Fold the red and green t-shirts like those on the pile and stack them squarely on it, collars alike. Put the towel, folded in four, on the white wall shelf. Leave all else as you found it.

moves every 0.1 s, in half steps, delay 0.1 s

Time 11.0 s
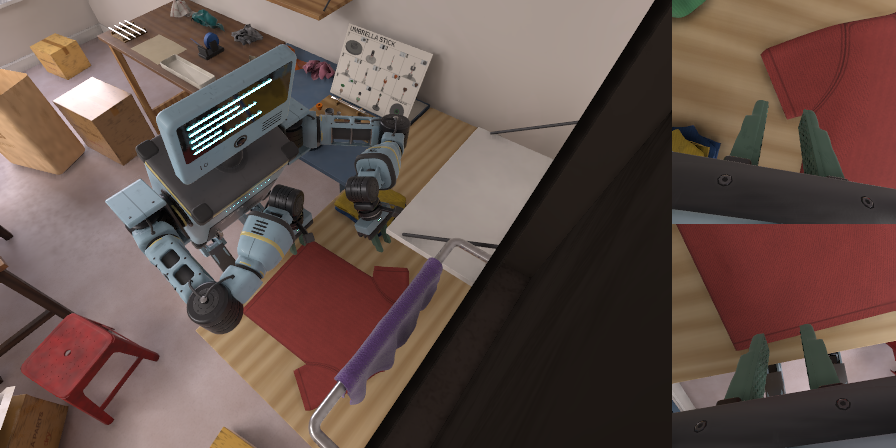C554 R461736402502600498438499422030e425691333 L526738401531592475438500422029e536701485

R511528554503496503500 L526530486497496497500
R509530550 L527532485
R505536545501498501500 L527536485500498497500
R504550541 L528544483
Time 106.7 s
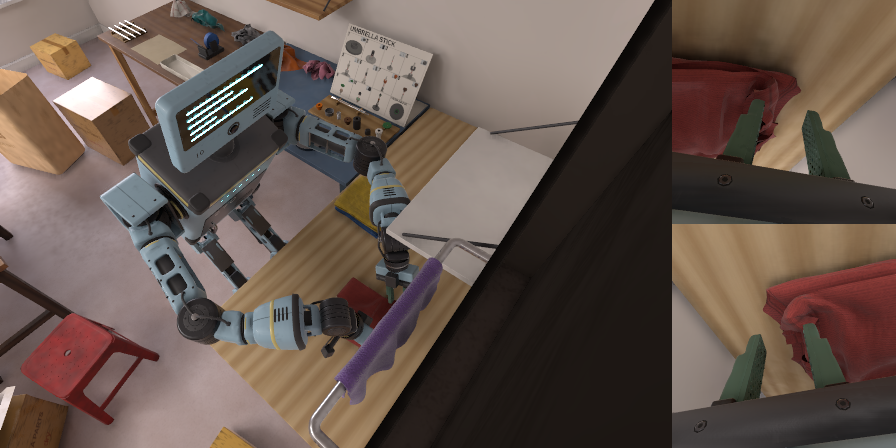C554 R517752336547588505429534562036e414706331 L534752362508588454585470457036e516704463

hold
hold
L500500500
hold
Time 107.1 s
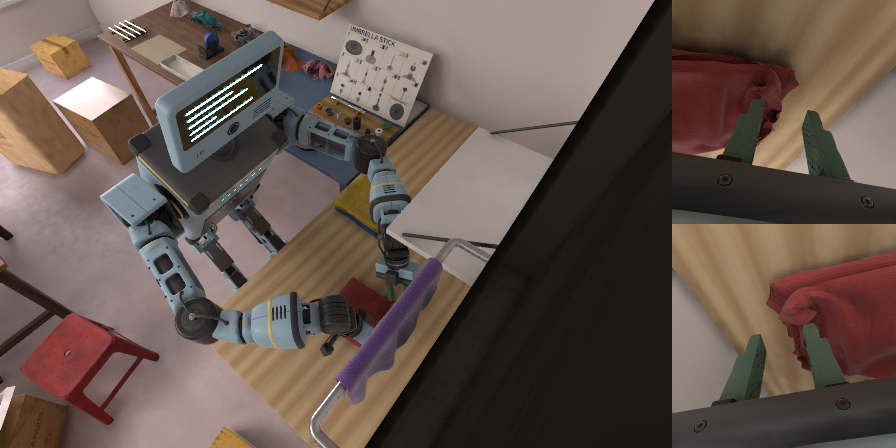C554 R516750336547588505429534562036e413705331 L534750362508589454585470457036e517703463

hold
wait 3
R462488492494488503500 L484488518503502500514
R422476486489474506500 L467478535506502500500
R407470482487470507500 L461472541508502500500
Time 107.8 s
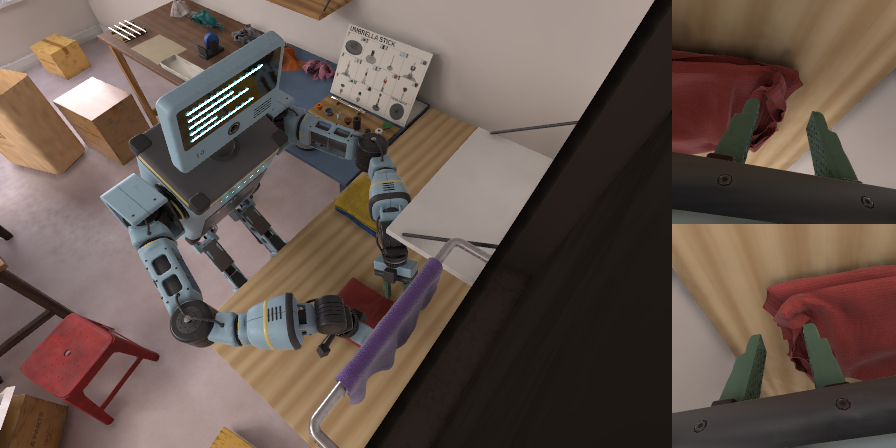C554 R511749335545589505425535556036e411704329 L532749364508589455585471456050e517702465

R408472483487470507500 L460474539508504500500
R415474485487468507500 L463478536508504500500
R417476486487468507500 L466480534508502500500
R421478491487468507500 L464484529508502503500
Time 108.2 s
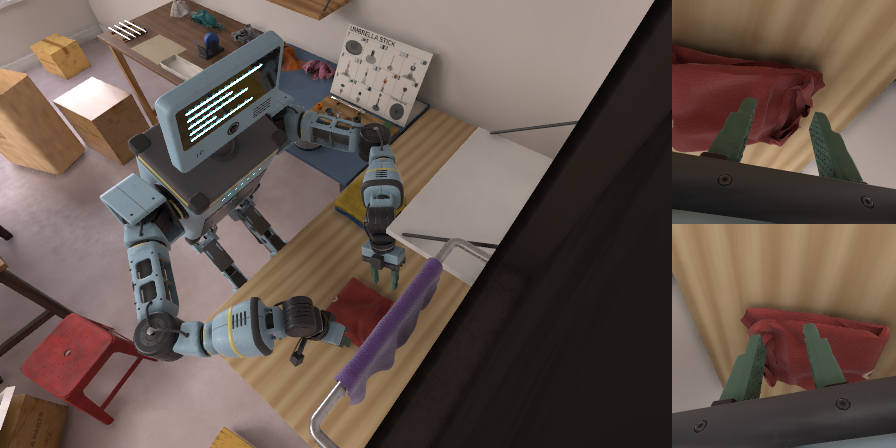C554 R494744332541591505414536537036e395701320 L524744372507591460584473453050e520698471

R424480491487470507500 L467488526508504503500
R429482494489468506500 L469488522508504503500
R432482496489468506500 L469490522510504504500
R434482498490468504500 L469492519510502504500
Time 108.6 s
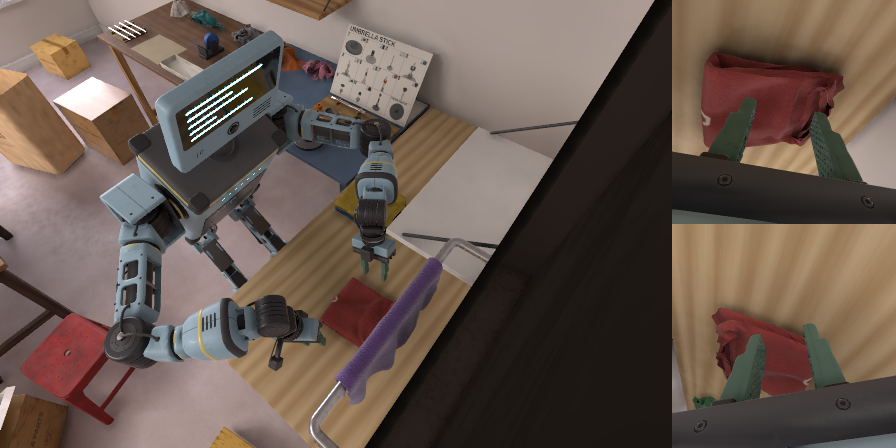C554 R476739330535593505407535509036e382698316 L516740378505594466583477449050e521696474

R435482496490468504500 L470494518510502504500
R438484496490468504500 L469494517510504504500
R438486499490468504500 L469494514511504506500
R441486499490468504500 L469494511510504507500
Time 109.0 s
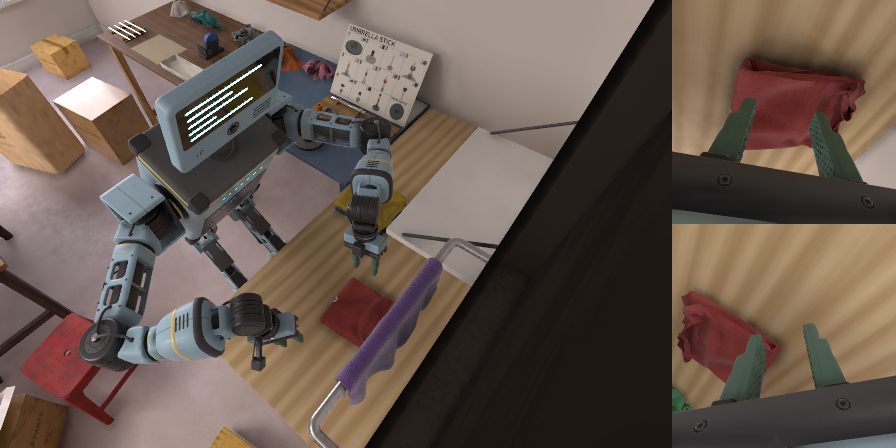C554 R462735330531595506407532483036e371697314 L509739382501596473582484446050e521694474

R442486501490468504500 L470494510508504506500
R446488502491468503500 L470494510510502504500
R448488504490468504500 L470496507510502504500
R448490504490468504500 L470498504510504504500
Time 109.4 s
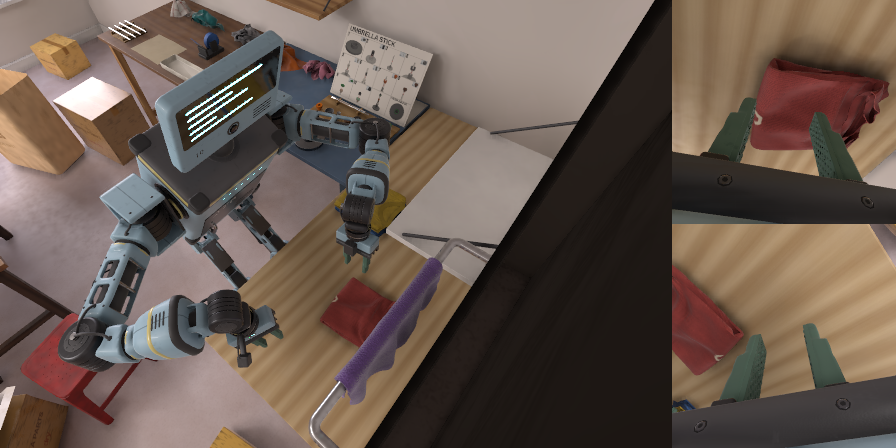C554 R449732330528596506413528459036e360695314 L503738385497598480582491443050e520693471

R452490505490468504500 L472498502510504504500
R456490507490468504500 L473498498510502504500
R460492508491470503500 L476498495508502506500
R476496504494482503500 L484500498
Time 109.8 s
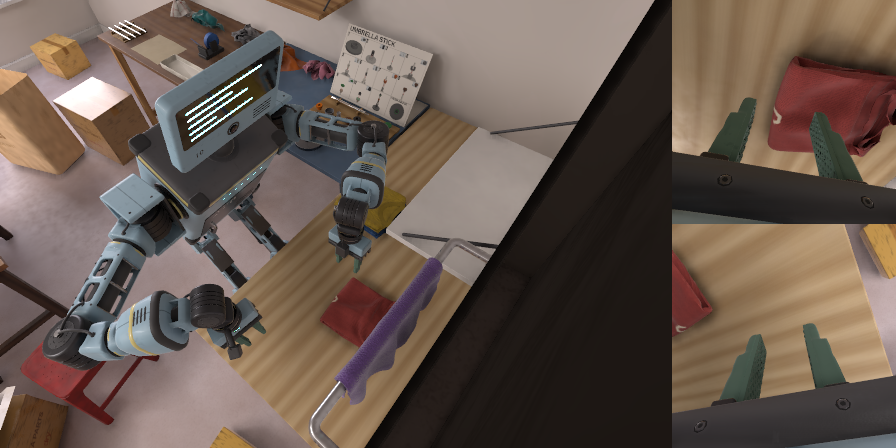C554 R439730331525597504425522437036e352694315 L496737385493599487580498441050e518692467

R491500503
R500500500500500500500 L500500500
hold
R500500500e501510499 L499502496501500499505
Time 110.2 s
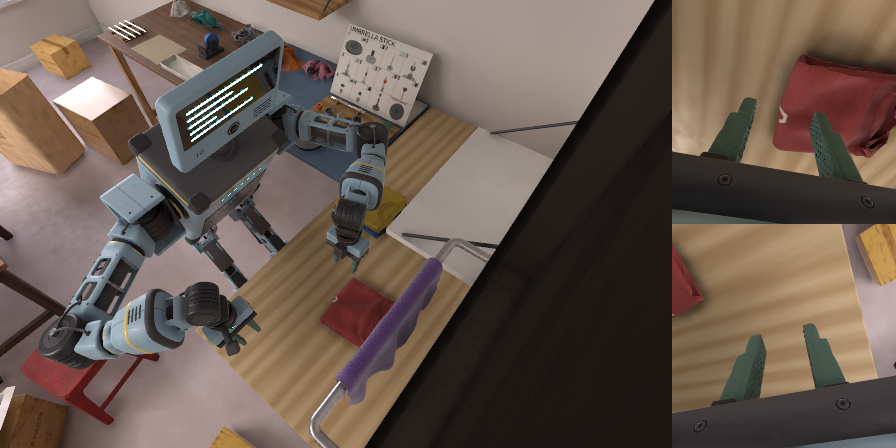C554 R437730332524597504429520433036e350694315 L496737385492599489580500440050e518692466

L492516477501500493500
L482530459502500487500
L481538452500500483500
L484546457500500483500
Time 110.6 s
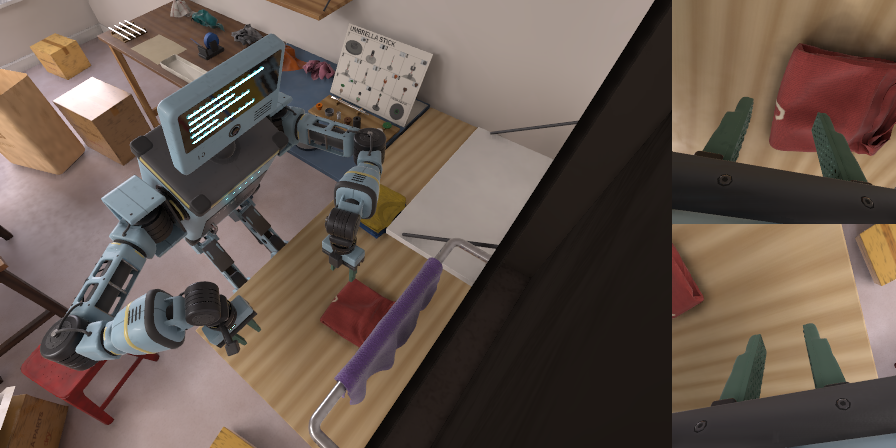C554 R437729332524597504428520433036e350695315 L493742379498599490580495440055e516693460

L491548465499500484500
L495550469499498484500
L497556475499498484500
L499556482497500486500
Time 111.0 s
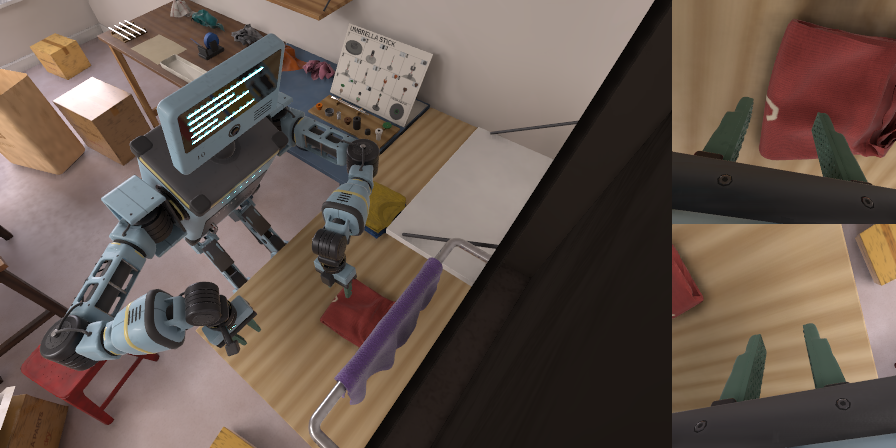C554 R437730332524597504428520433036e350695315 L491752371510599490579486441055e510696451

L500536489
L500512497500500497500
hold
hold
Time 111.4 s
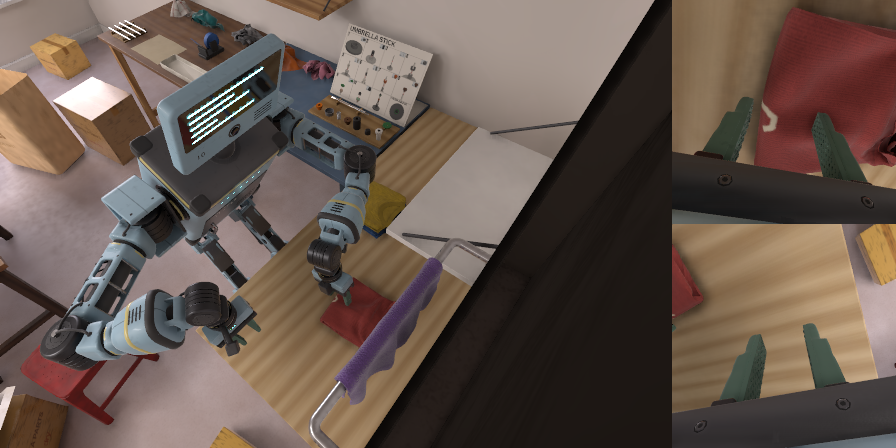C554 R437730332524597504428520433036e350695315 L491759369515598489579481441055e508700448

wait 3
L500504500
L500510500
L500512500
L500512500
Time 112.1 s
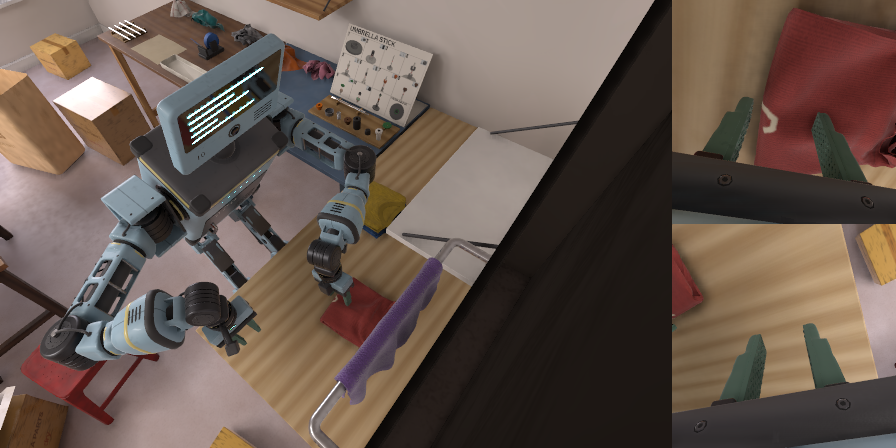C554 R437730332524597504428520433036e350695315 L491760369515598489579481441055e508700448

L500512500
L500512500
L500510500
L500512500
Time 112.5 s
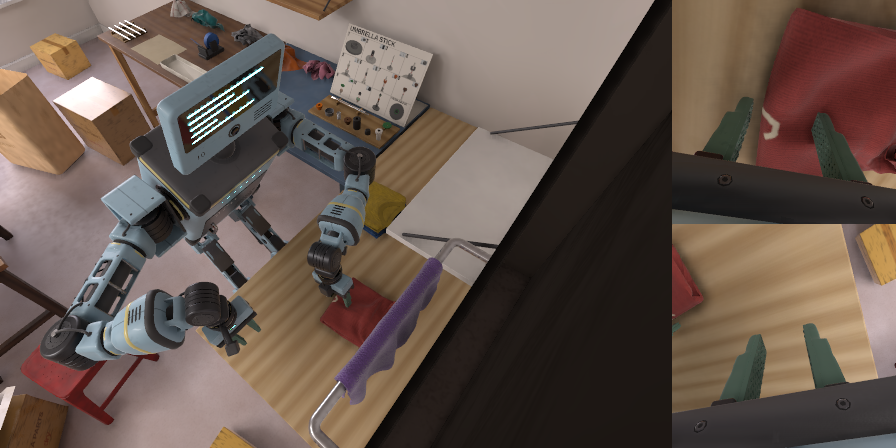C554 R437730332524597504428520433036e350695315 L491762369515598489579481441055e508701448

L500512500
L500512500
L500510500
hold
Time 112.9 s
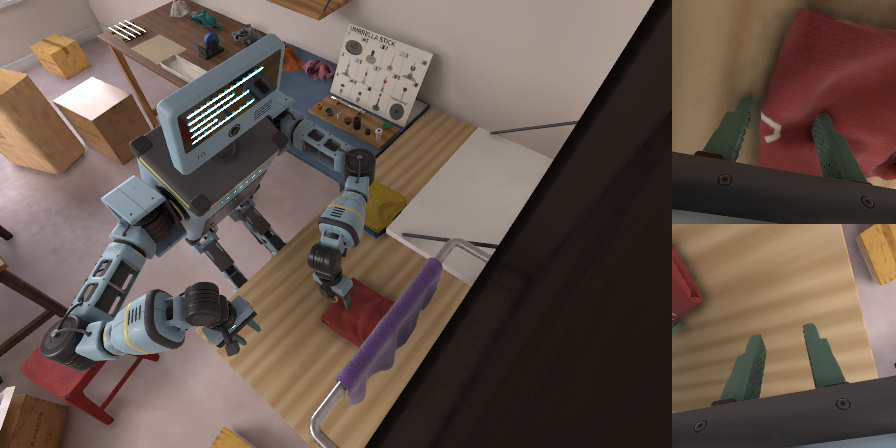C554 R437730332524597504428520433036e350695315 L491764369515598489579481441055e508703448

hold
L500500500
hold
hold
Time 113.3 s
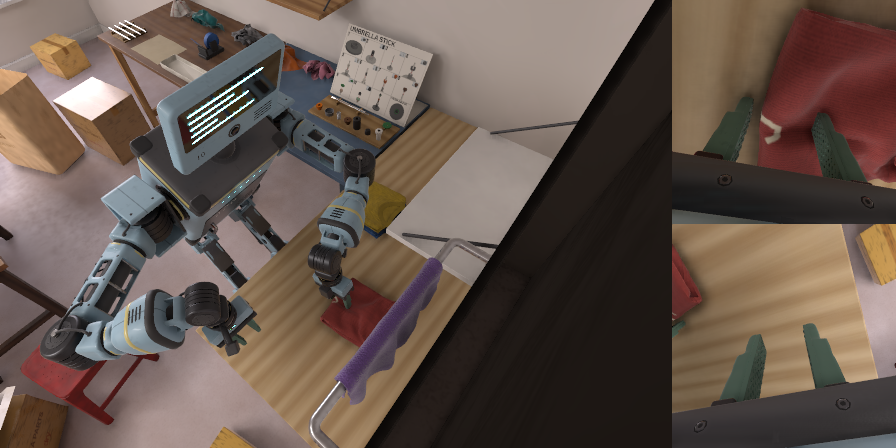C554 R437730332524597504428520433036e350695315 L491765369515598489579481441055e508703448

hold
hold
hold
hold
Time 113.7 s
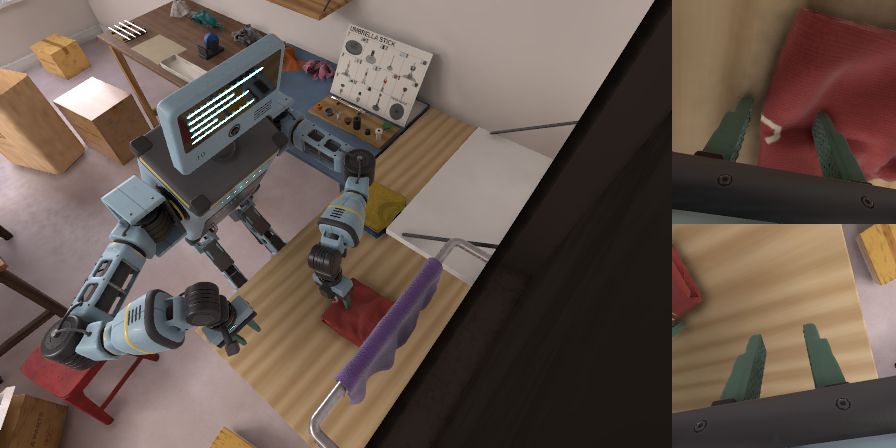C554 R437730332524597504428520433036e350695315 L491765369515598489579481441055e508703448

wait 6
L500504500
hold
L500506500
L501506499500500500492
L503504497
L506502494500500500492
L506502494
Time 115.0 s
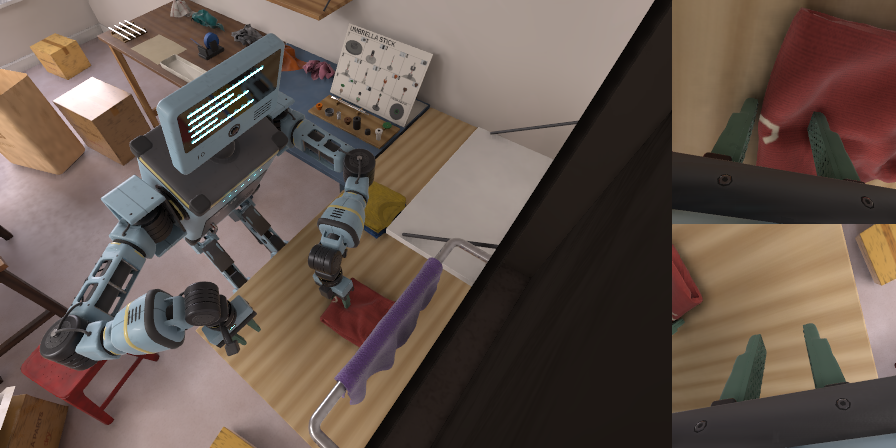C554 R437730332524597504428520433036e350695315 L491765369515598489579481441047e508703448

L504502496500500500490
L507502496499500499490
L507502496500500500490
L506504497500500500490
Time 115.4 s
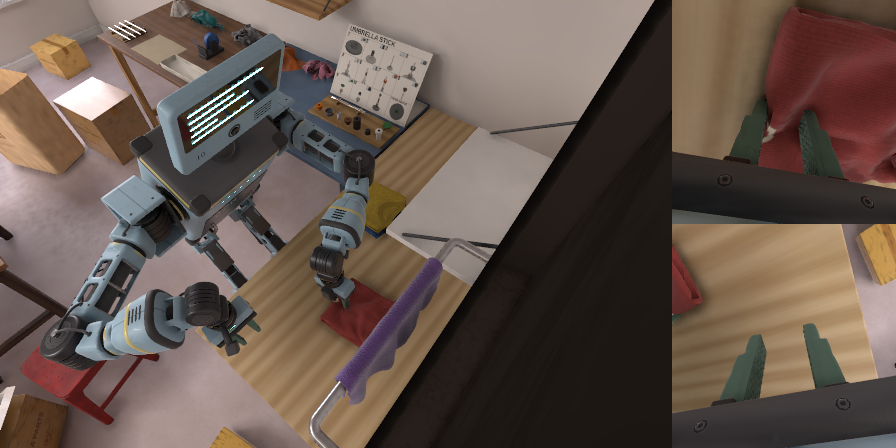C554 R437730332524597504428520433036e350695315 L492766368515598489579481441030e508703448

L504504496500500500493
L504502496
L504502496500500500493
L507504496500500500493
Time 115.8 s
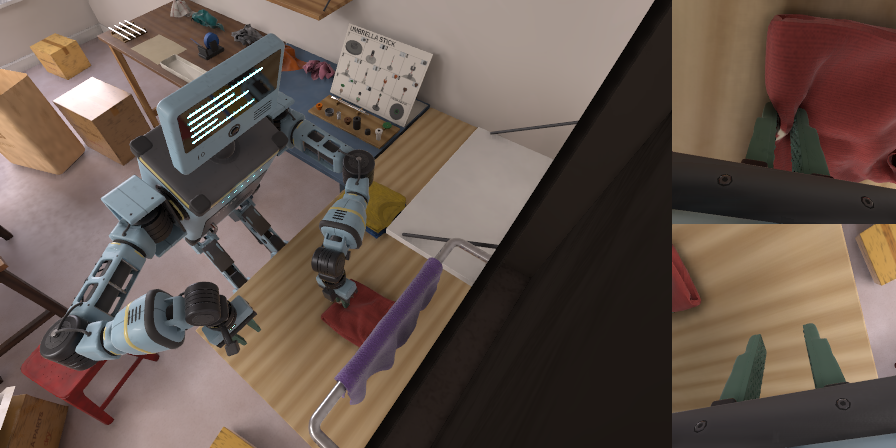C554 R437730332524597504428520433036e350695315 L493766367515598488579481441014e507703447

L507504496
L506502497
L506504497
hold
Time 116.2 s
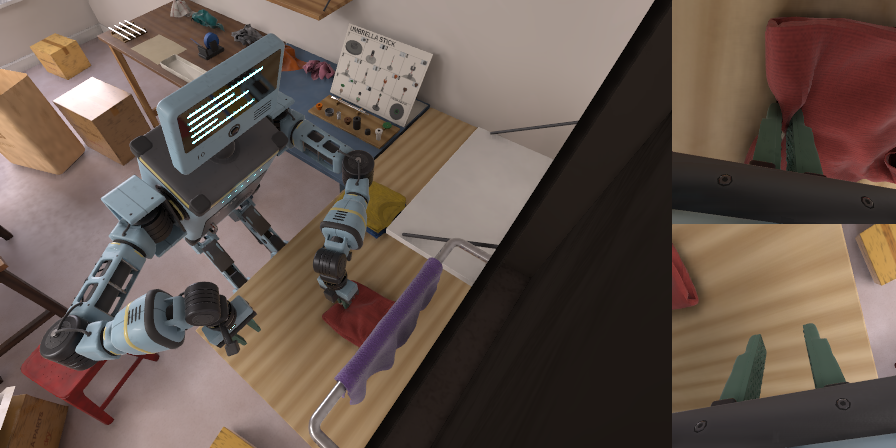C554 R437730332524597504428520433036e350695315 L494766366515598488578481441006e507703447

hold
hold
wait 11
L501478499503500503500
L503454497506500506500
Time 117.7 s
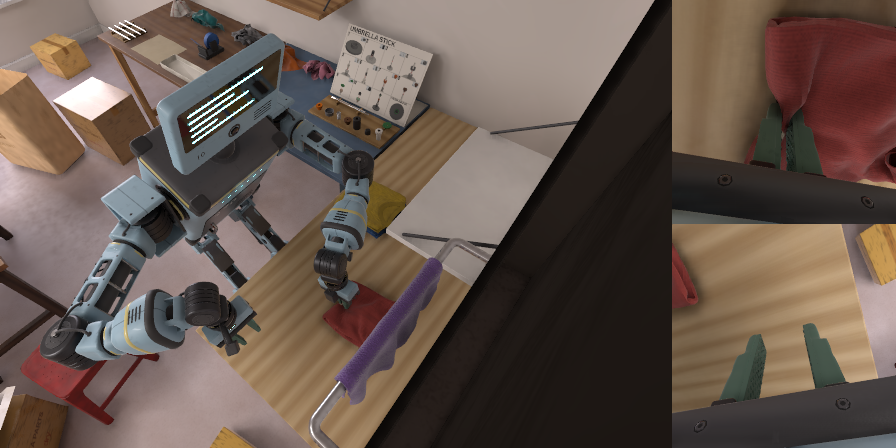C554 R437730332524597504428520433036e350695315 L495765366515598489578481441006e507703447

L503442497507500507500
L503442500507500507500
L506442497504500507500
L504442496504500507500
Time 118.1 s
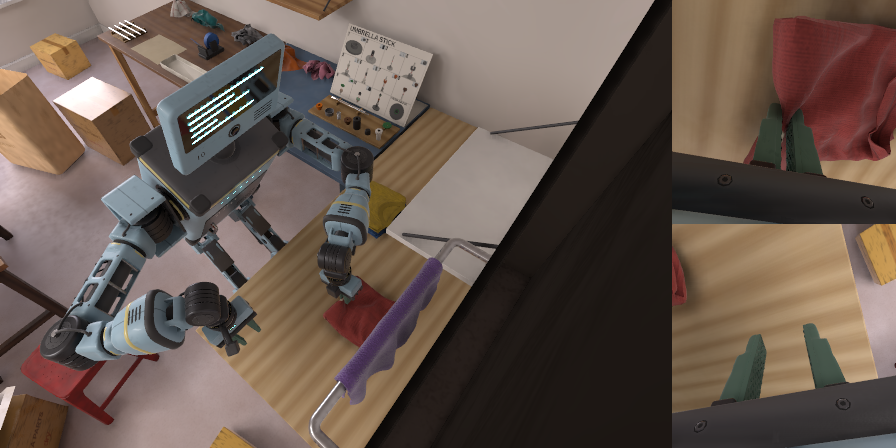C554 R437730332524597504428520433036e350695315 L496753366510599493579488440006e506698445

L504442496506500506500
L504446496504500504500
L503466497
L500490500501500501500
